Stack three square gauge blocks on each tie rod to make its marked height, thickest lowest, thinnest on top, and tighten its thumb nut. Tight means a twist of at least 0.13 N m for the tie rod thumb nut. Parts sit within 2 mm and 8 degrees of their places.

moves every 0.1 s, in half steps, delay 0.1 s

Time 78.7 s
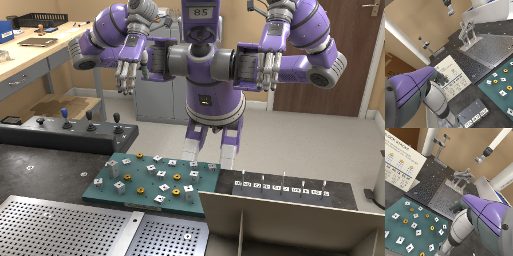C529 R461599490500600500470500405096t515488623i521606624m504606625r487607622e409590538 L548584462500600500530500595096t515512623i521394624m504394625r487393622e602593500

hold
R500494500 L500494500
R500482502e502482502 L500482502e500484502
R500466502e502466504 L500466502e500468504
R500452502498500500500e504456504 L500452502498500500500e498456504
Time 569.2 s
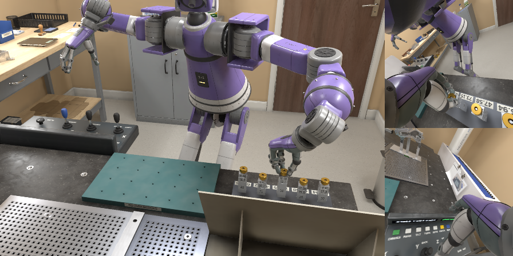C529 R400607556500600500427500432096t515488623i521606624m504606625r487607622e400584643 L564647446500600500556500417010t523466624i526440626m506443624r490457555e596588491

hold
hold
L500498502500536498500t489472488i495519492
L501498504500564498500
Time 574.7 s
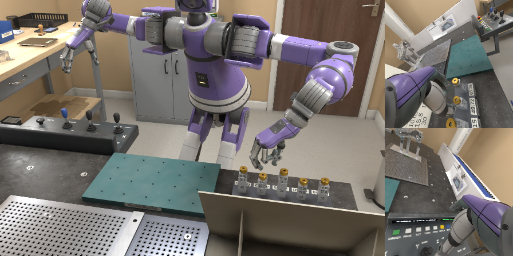C529 R400607556500600500427500432096t515488623i521606624m504606625r487607622e399584643 L551644449500600500594500533030t515476624i524431625m506431625r490460566e617591515

L496518501500486500500
L500512500
L500506500
hold
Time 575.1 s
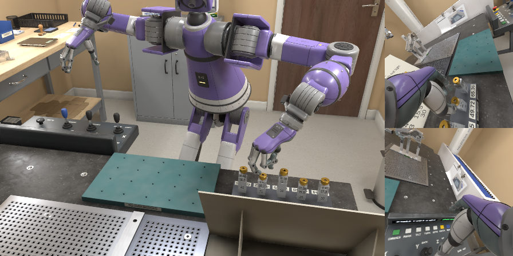C529 R400607556500600500427500432096t515488623i521606624m504606625r487607622e399584643 L551647449500600500591500541030t515476624i524431625m506431625r490460566e618591515

L500500500500500500500
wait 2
L498508500
L498516500
L500520500
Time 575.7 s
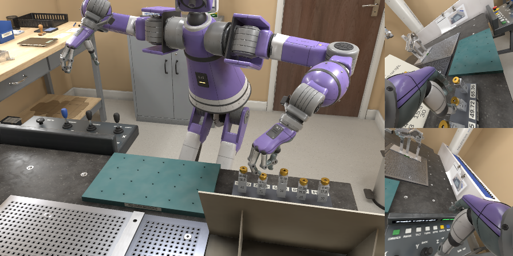C529 R400607556500600500427500432096t515488623i521606624m504606625r487607622e399584643 L550648449500600500591500541030t515476624i524431625m506431625r490460566e618591515

L500522500
L500518500
L500512500
hold
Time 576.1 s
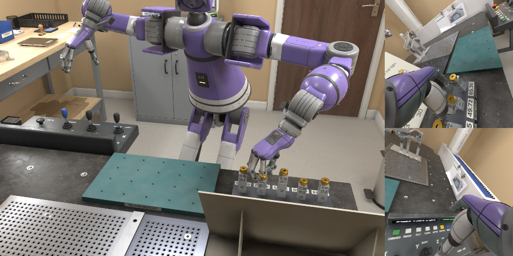C529 R400607556500600500427500432096t515488623i521606624m504606625r487607622e399584643 L550652449500600500591500541030t515476624i524431625m506431625r490460566e617591514

hold
hold
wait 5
Lt500495500i500505500m500504500
L500500500500498500500
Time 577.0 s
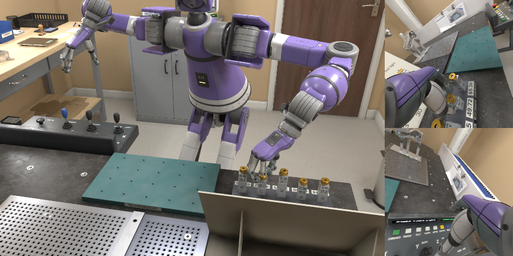C529 R400607556500600500427500432096t515488623i521606624m504606625r487607622e399584643 L550653449500600500591500541029t515475624i524431625m506431625r490460566e617591514

Li500505500m500504500
L500500500500498500500t500496500i500505500m500504500
L500500500500496500500i500505500m500504500
L500500500500494500500t500501500i500506500m500504500
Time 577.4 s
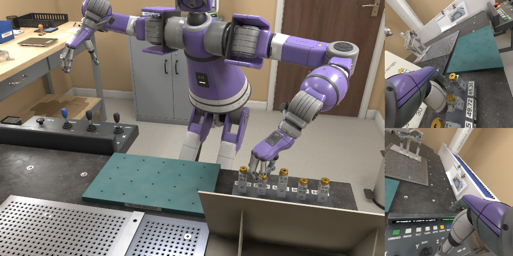C529 R400607556500600500427500432096t515488623i521606624m504606625r487607622e399584643 L550653449500600500590500544018t515470624i524438626m506437625r490460566e617591515

L498500500500486500500t500502500i500506500m500504500
L500500500500476500500i500501500m500505500
L502500500500464500500t500499500i500502499m501500500
L502500502500452500500t501486496i498507497m500505497r500500498
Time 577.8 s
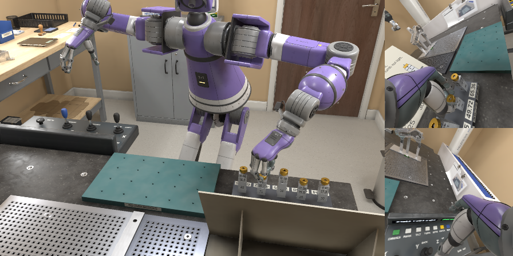C529 R400607556500600500427500432096t515488623i521606624m504606625r487607622e399584643 L550652449500600500581500559017t515472624i524440626m506440626r490460566e619592517

L500500502500444498500t503474491i497514495m499511494r500500497
L500500500500436500500t504468486i496518493m499516492
L502498500500428500500t506470487m499516492r500500497
L502498498500422500500t508470487r500500497
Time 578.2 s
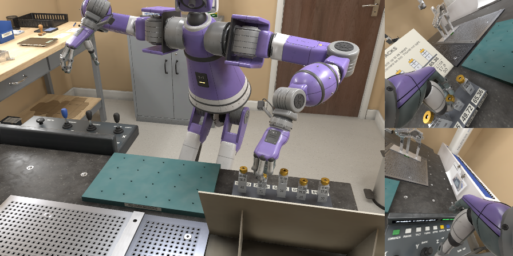C529 R400607556500600500427500432096t515488623i521606624m504606625r487607622e399584643 L550653450500600501544499590012t510468623i524443625m507438625r490460563e619591518

L503500497500412498500t510470487m498518491
L507500496500400498500i497513494m498519491r500500497
L509500496500392498500t512471488m497521490
L510498498500394498500i498511495r500499497e435466416
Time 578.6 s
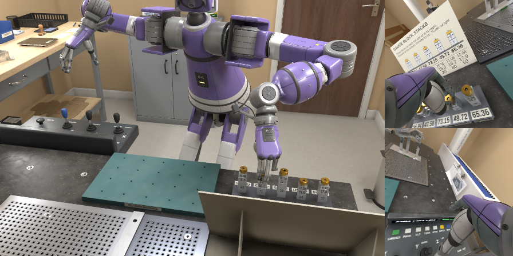C529 R400608556500600500427500432096t515488623i521606624m504606625r487607622e399584643 L549653449499600500475500597011t510467623i523446624m507437626r490460559e611588505

L509498502500430498500
L507498503502474498500t505471487i498515493m502517491r500499498
Lt499472488m503513493r500499498
hold
